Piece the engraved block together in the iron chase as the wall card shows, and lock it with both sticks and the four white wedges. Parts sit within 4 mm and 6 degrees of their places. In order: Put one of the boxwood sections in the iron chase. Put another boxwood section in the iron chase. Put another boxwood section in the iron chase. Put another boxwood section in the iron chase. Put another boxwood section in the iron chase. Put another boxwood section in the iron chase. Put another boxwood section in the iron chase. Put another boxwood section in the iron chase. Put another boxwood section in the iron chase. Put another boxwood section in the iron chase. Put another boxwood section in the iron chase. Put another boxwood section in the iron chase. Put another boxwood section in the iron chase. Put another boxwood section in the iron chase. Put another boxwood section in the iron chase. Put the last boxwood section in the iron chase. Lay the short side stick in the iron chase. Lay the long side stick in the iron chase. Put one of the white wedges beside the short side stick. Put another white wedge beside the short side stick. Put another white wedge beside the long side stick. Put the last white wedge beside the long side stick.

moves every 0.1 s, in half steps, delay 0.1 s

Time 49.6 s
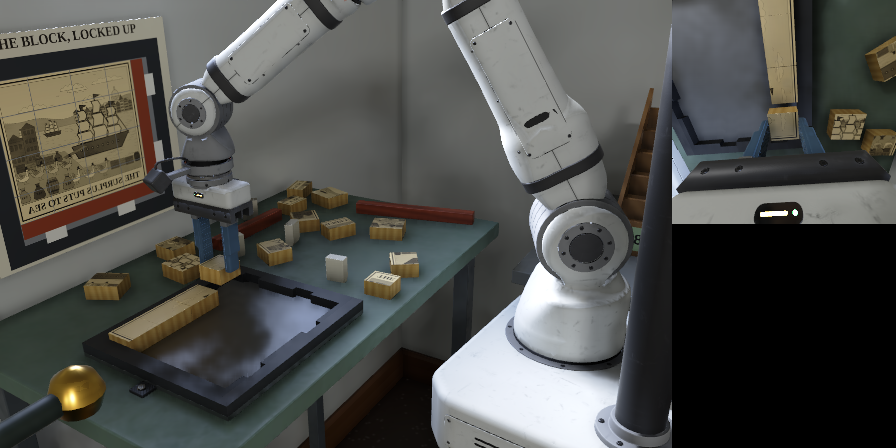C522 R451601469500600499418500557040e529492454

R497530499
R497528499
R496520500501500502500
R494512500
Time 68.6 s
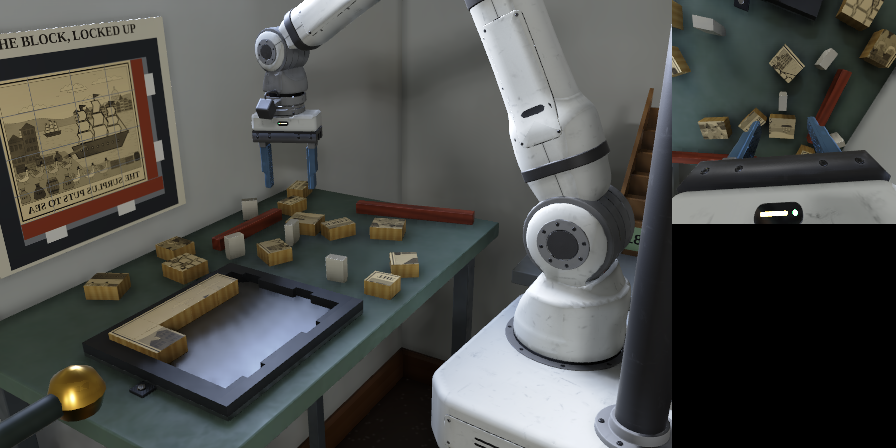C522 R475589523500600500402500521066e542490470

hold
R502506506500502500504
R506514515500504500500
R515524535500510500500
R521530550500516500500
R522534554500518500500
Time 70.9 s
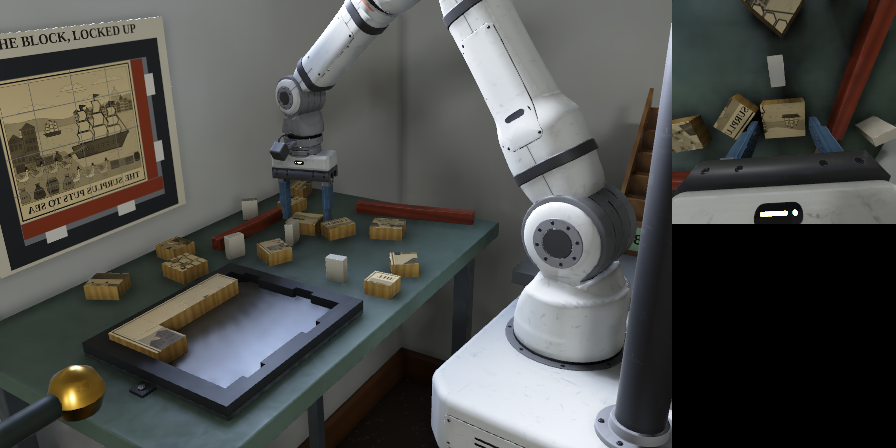C522 R481610537500600500407500535070e535497483

hold
R500498500500500500478
hold
hold
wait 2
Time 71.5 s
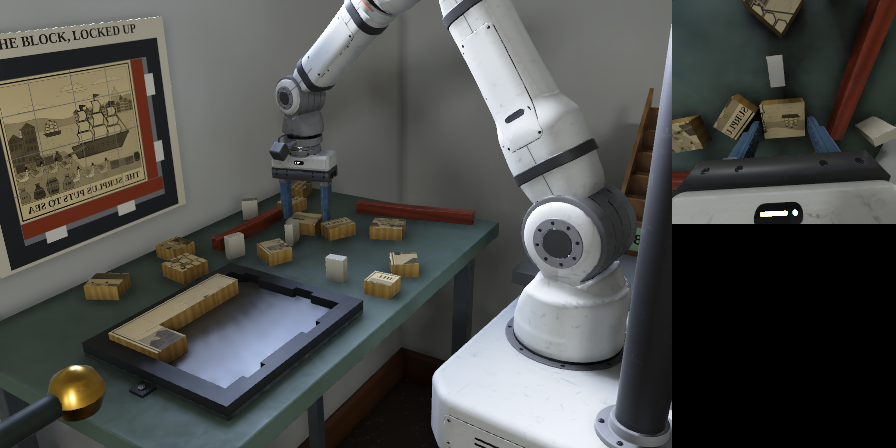C522 R481610537500600500407500535061e535497483

hold
R500490500
R500472500
R499446496
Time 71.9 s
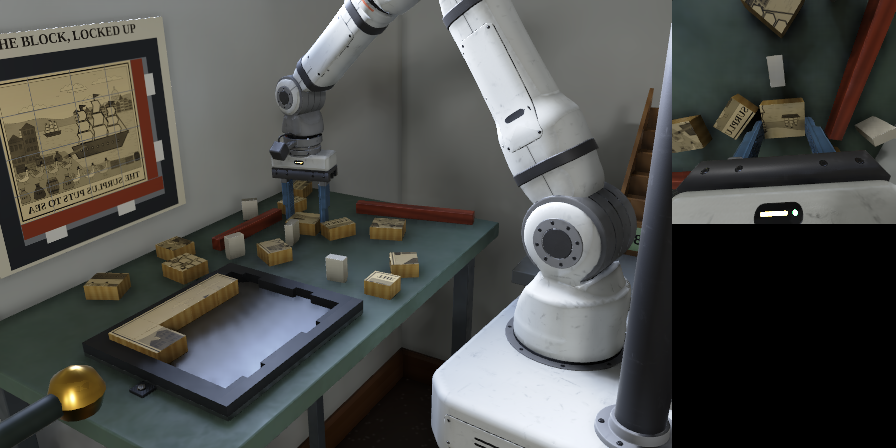C522 R481610537500600500407500535057e535497483

R498426490500498500500
R490424474500488500500
R480440448500478500500
R470462419500468500500
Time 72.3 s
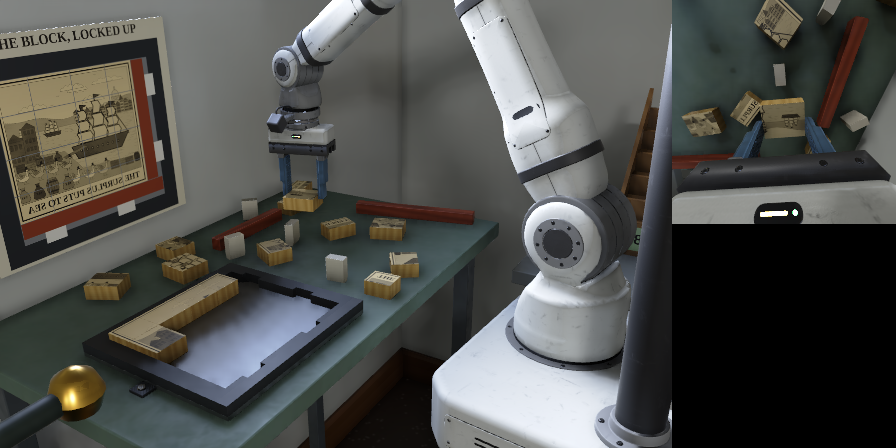C522 R480596535499600500405499532057e540492477

R462482399500458500500
R457496386498452501500
R455500380498452501500
R455500380500452500500
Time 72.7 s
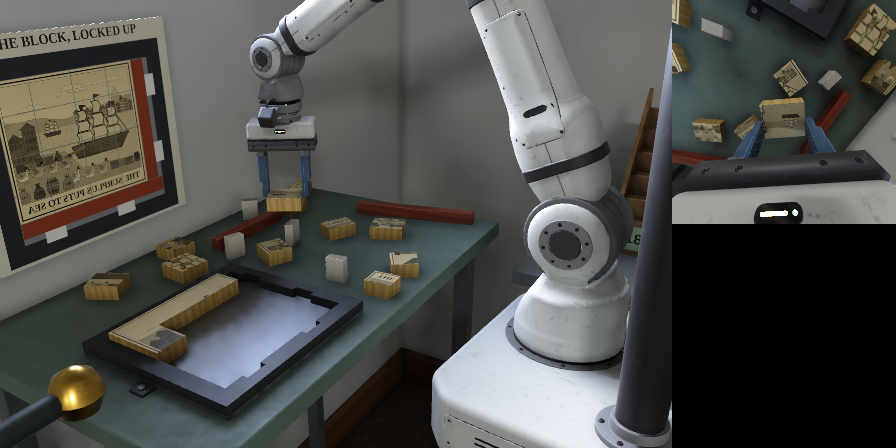C522 R472591514500600500400500503057e541489467

R455500380500450500500
R455500380498450501500
R455500380498450501500
R455500378498450501500
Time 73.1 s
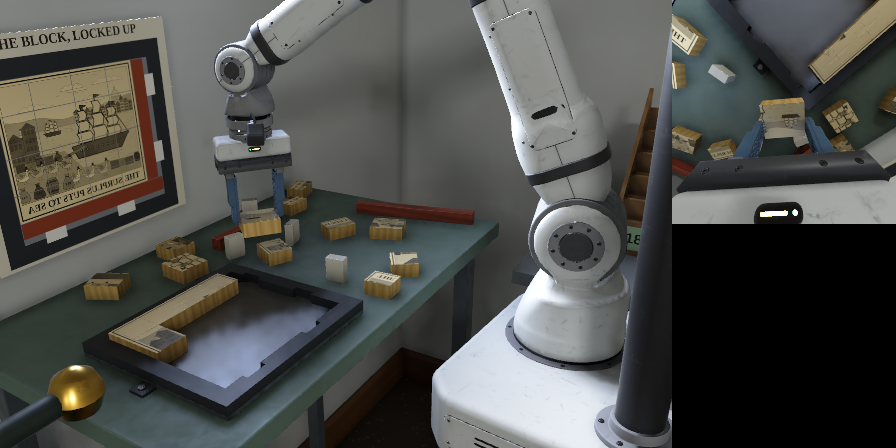C522 R463591488500600501406500467057e540488458

R455504378498450501500
R454512383498452501500
R456520386498454501500
R461530401500458500500
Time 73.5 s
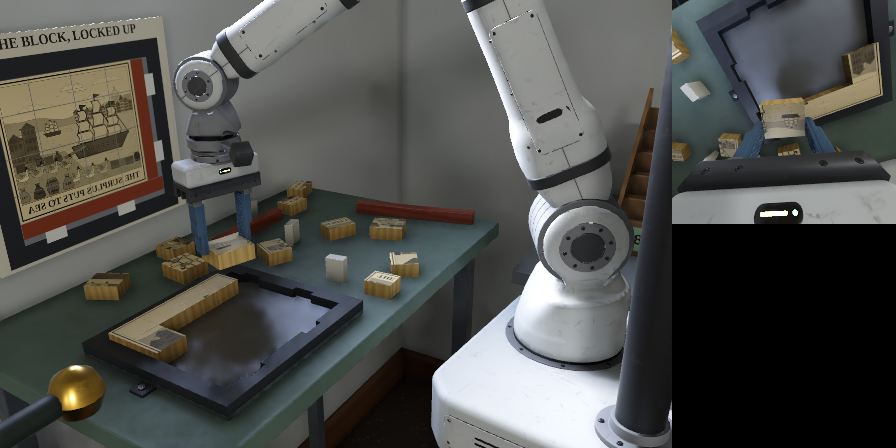C522 R453592462500600500424500435057e535489451

R469534424500468500500
R480530452498480501500
R491524476498490501500
R497514491
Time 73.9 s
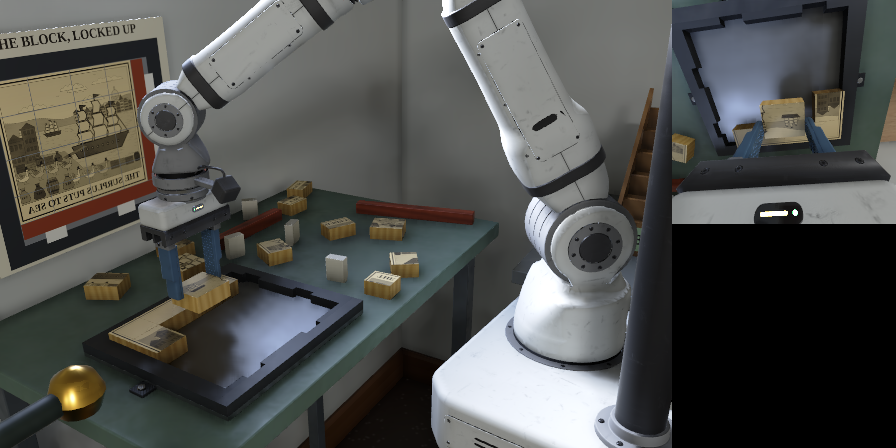C522 R446598446500600500442500419057e527492445

R499508498
hold
hold
hold
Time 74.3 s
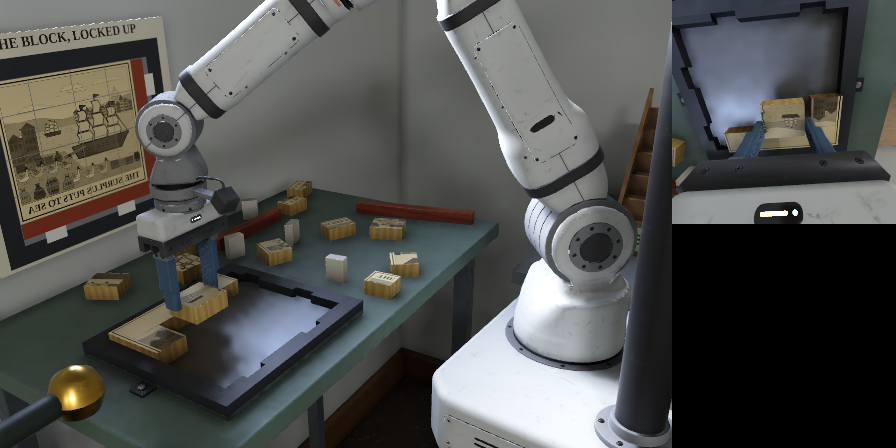C522 R446601444500600500443500418057e526493445

hold
R498512501
R496524501
R497530503
R499528503
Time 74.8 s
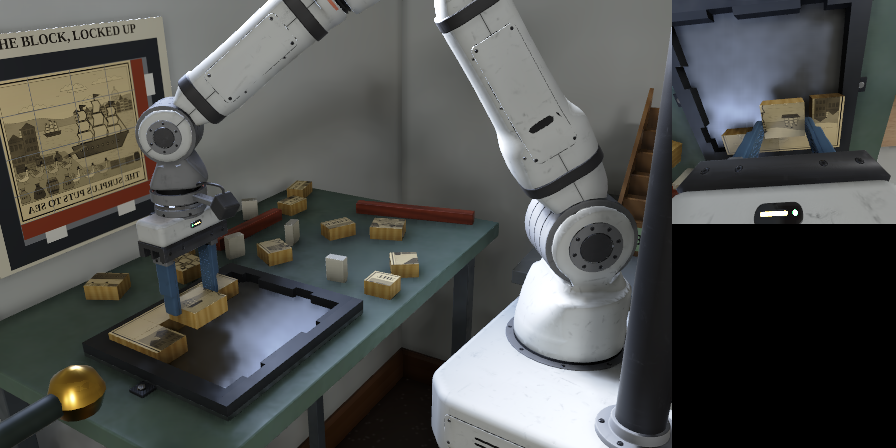C522 R445603444500600500443500418057e525494445

R498522501
R496514501
R497506503
R497504503
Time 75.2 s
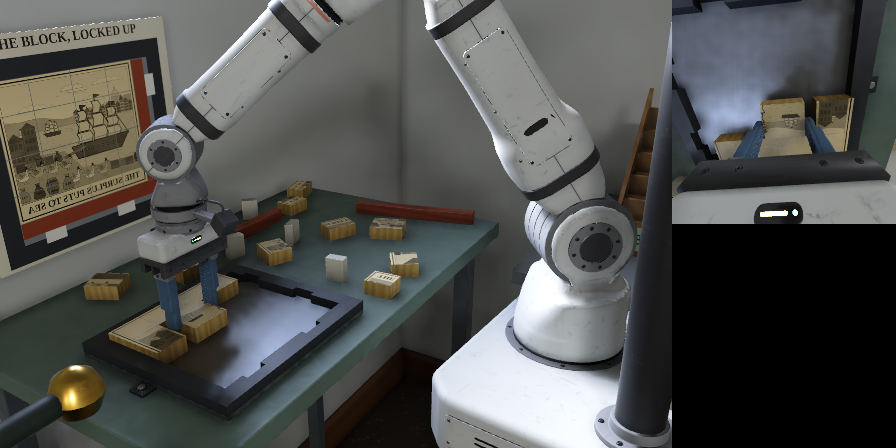C522 R445608445500600500443500418057e522495445

hold
R498500501500500500500
hold
hold
R498502501500500500510
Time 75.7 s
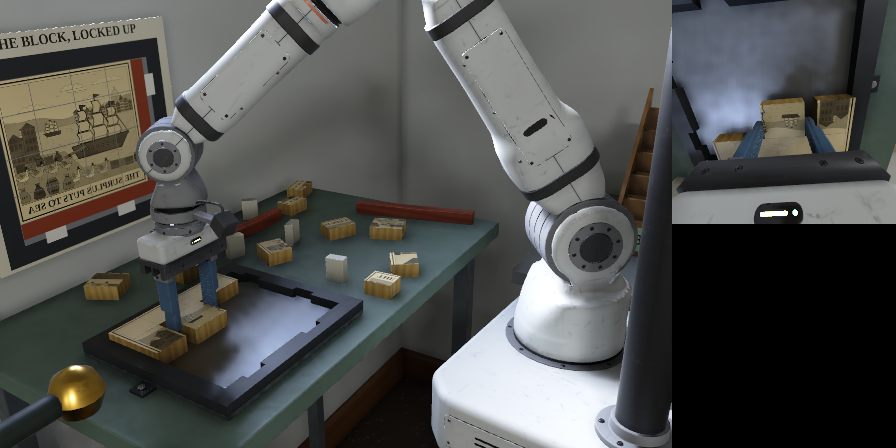C522 R445609445500600500443500418057e521496445

R498502501500500500505
hold
hold
hold
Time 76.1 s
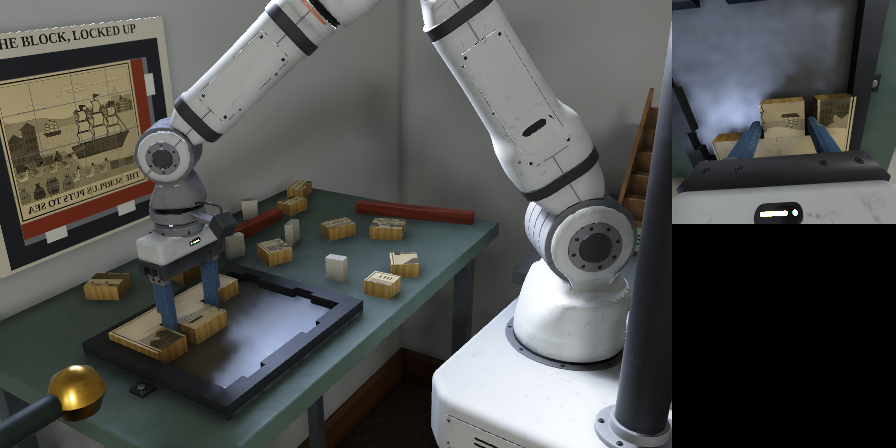C522 R445609445500600500443500418063e521496445

hold
R502496499497500503500
R503492497490500508500
R504492494485500510500
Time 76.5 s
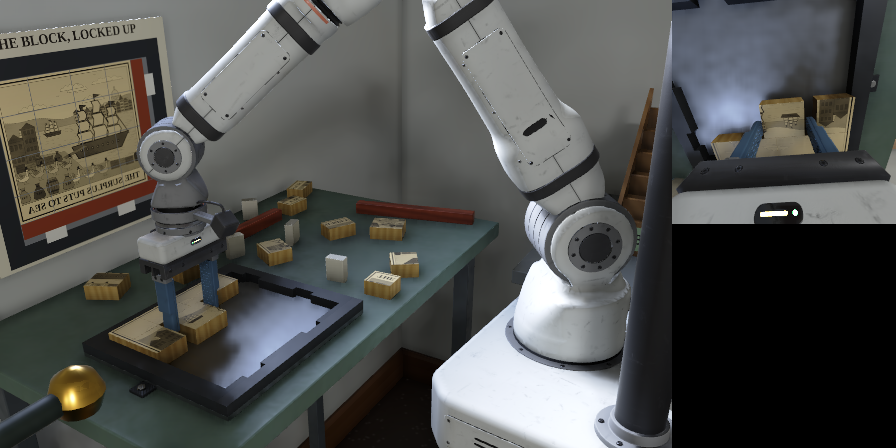C522 R445608445498600498443497418062e522496445

R504494492483500511500
R499496492488500509500
R493496488495500504500
R490498485
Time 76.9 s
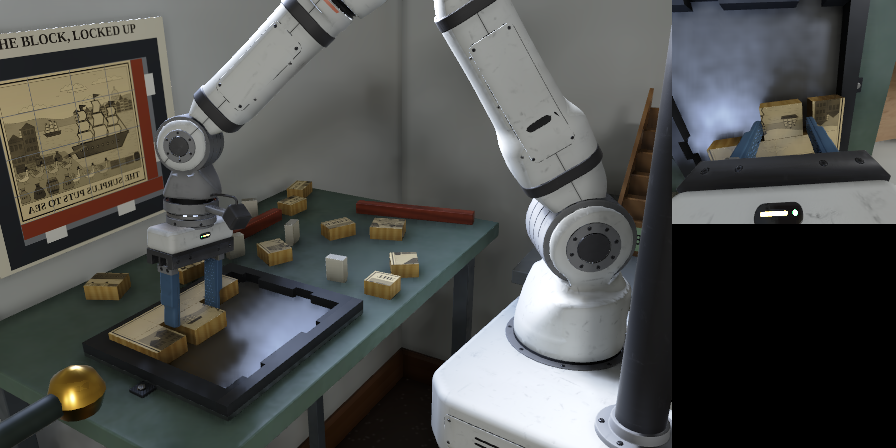C522 R445607444492599488444485419062e525494447

R491500486
R495500491
R496500495
R497500497
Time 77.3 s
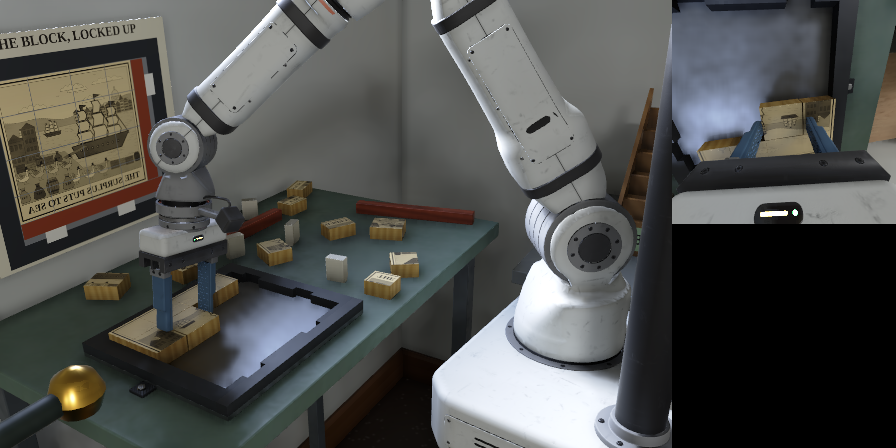C522 R443607441492599488444485419062e524494446

hold
hold
R501496502
R503494503
R504486505
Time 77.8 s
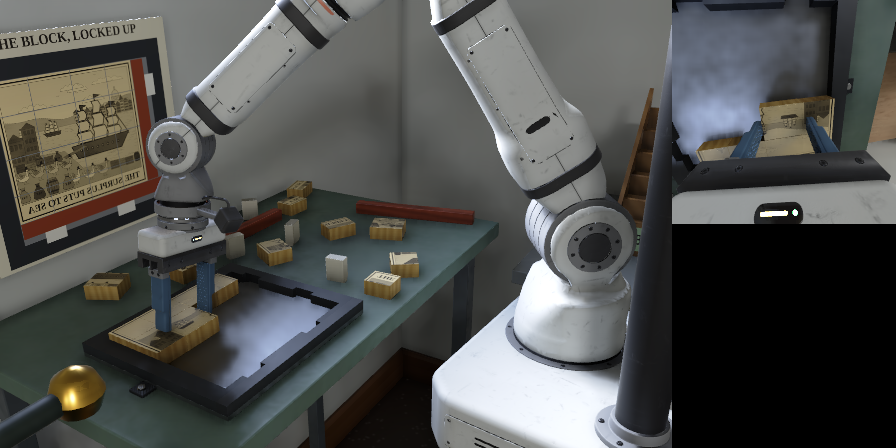C522 R443607441492599488443485419062e524494446

R501480508
R496468523
R491462544503502497500
R484466572505504496500
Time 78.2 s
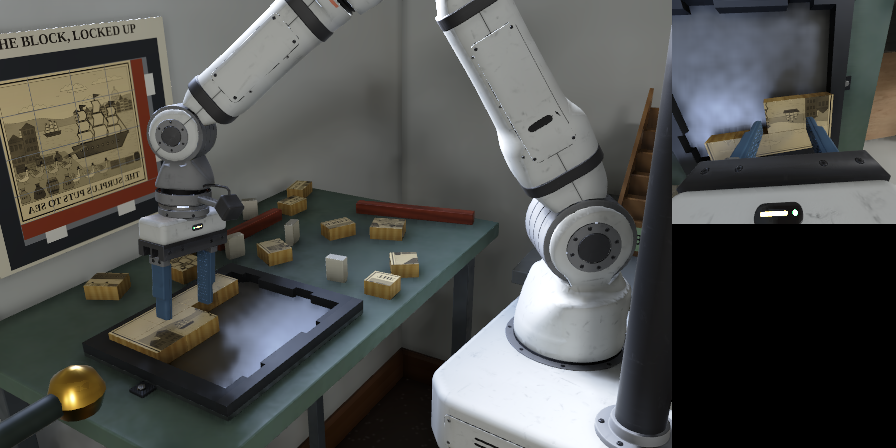C522 R443603443491599488443485419062e526493447

R478476596507506495500
R474488614508506493500
R474498621508506493500
R474506619509506495500
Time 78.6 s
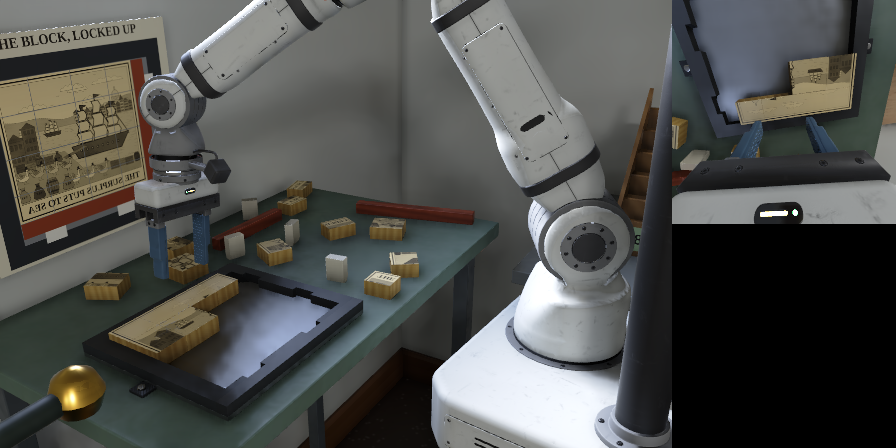C522 R439597463495600493440491420062e523495453

R477506611509506495500
R482508588507506495500
R486508565506504498500
R492506535
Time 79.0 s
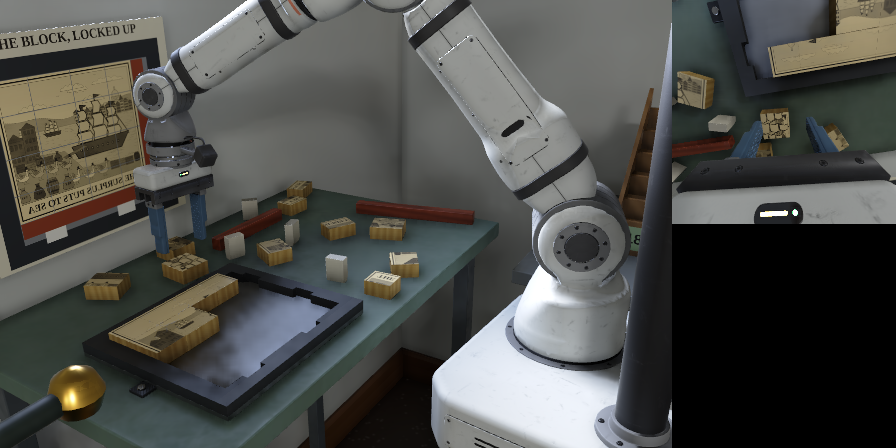C522 R434599486499600498436498423062e516501462

R497504514
R499504503502500499500
hold
R500502500
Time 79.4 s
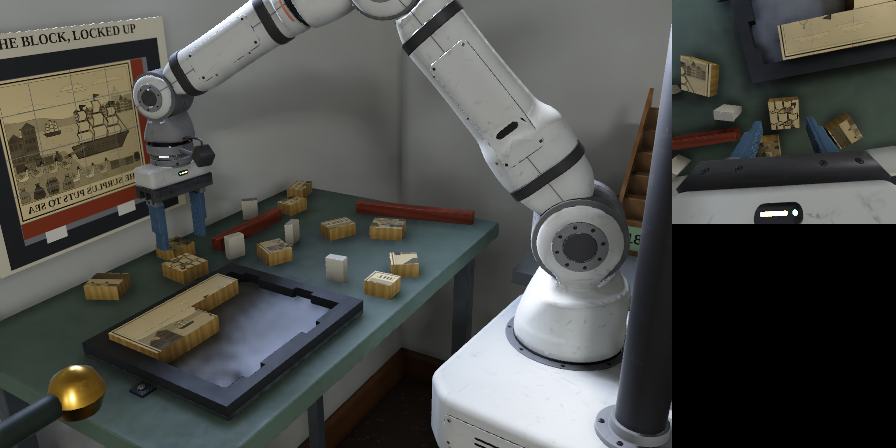C522 R433600491500600499436499423062e514503465

hold
hold
hold
R499512498
R497526499
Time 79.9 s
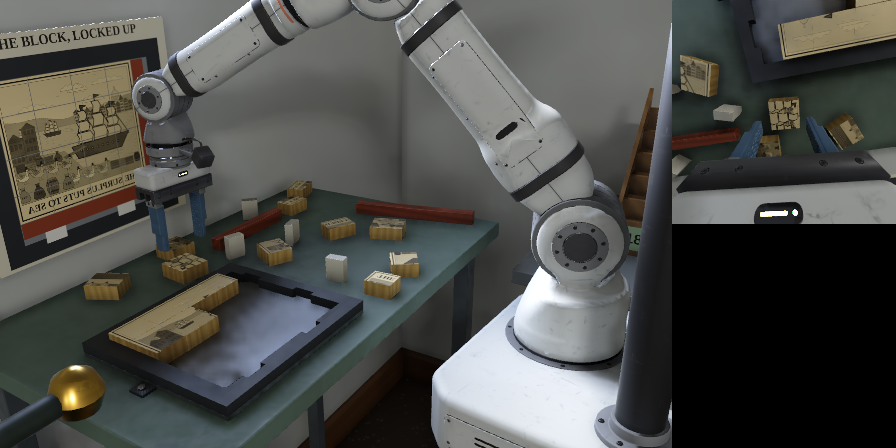C522 R433600491500600500436500423062e514503465

R498536501
R500536500
R500530500
R500522500
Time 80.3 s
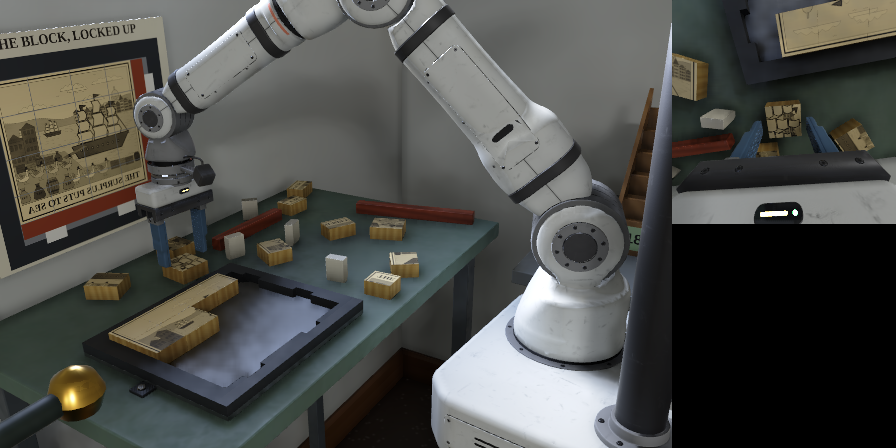C522 R433608491500600500436500423062e512505465

R500512500
hold
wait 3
R500500500500500500479
hold
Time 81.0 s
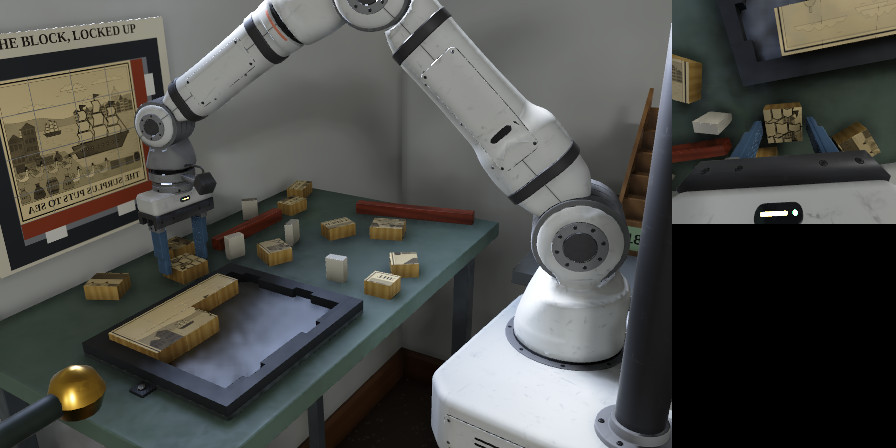C522 R433610491500600500436500423062e511506466

hold
hold
hold
hold
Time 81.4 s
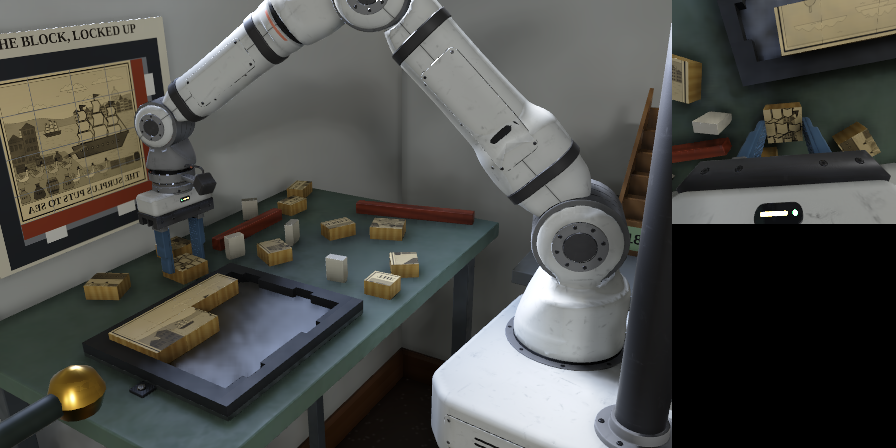C522 R433610491500600500436500423050e510506466

R500490500
R500474500
R502454499500502500500
R504438494500506500500
R511436483500518500500
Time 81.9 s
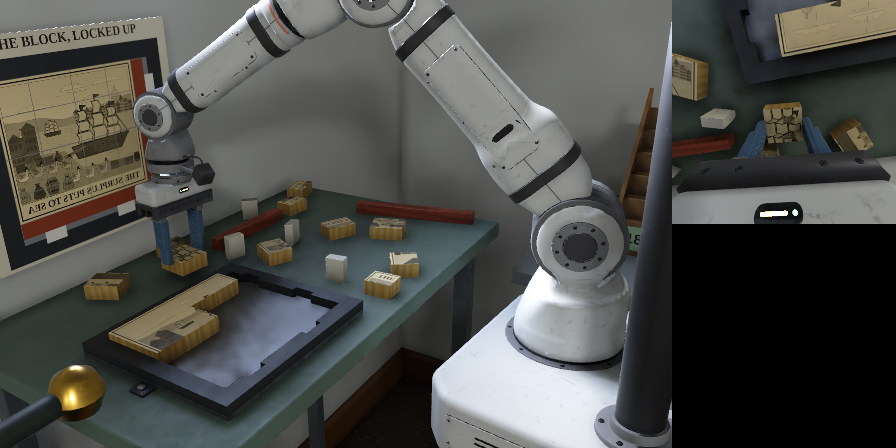C522 R433605491500600500435500424050e512504465

R520446467500534500500
R529466453500550500500
R537486439500564500500
R540498430500572500500
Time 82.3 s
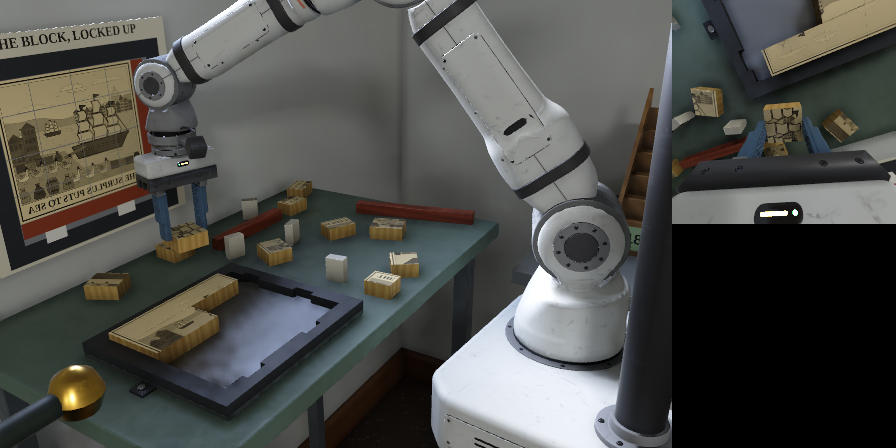C522 R437594485499600500419499441050e520498461

R541500427499576498500
R544500428499576498500
R544502428500576500500
R544508428500576500500
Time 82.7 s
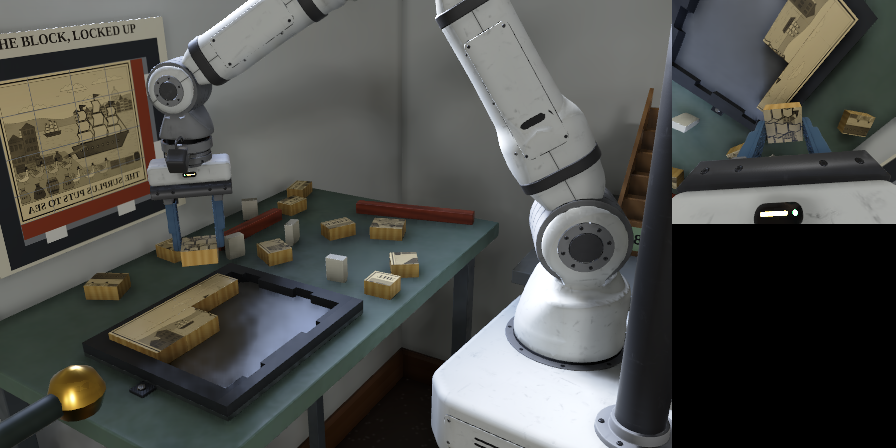C522 R445594469500600500400500492050e528493454

R541514431500574500500
R533520441497564499500
R527522453497550499500
R517520472500532500500
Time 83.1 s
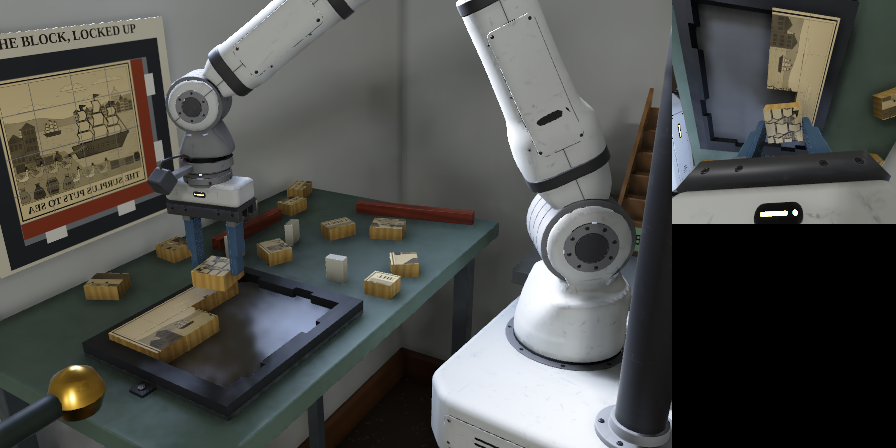C522 R454597455499600500410499544050e534489448

R510516486500516500500
R502510495
R500506500
R500502500
